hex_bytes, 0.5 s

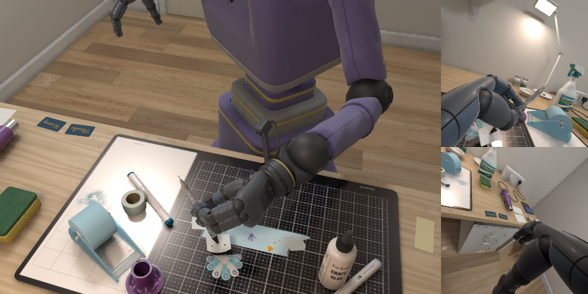R -199 438 881, 0 100 0, -88 0 -47, 83, tips 17 -11 104, 26 92 107, 7 92 107. L -29 499 374, -91 41 -2, 8 23 97, 3, tips 17 -31 105, 26 -49 106, 7 -49 106. Camera 1338, 0 69 72, 100 0 0

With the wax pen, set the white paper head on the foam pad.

80080080080080080000080080080080080080080080080075C70F7BB800800800FFF800800800800800800800800800
